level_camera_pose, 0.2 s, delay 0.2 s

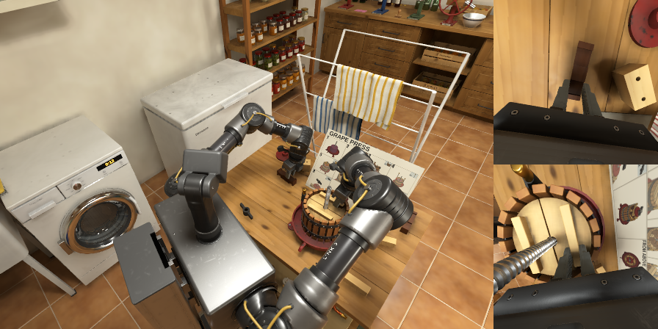R 301 868 699, -14 98 13, 69 0 73, 15. L 154 991 986, -13 98 15, 77 0 64, 24. Base. Camera 1825, -4 68 73, 100 6 0
R575717425486598513569500573015 L538748497487598515577500564024 B500500500

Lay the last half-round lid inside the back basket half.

R575717425486598513569500573030
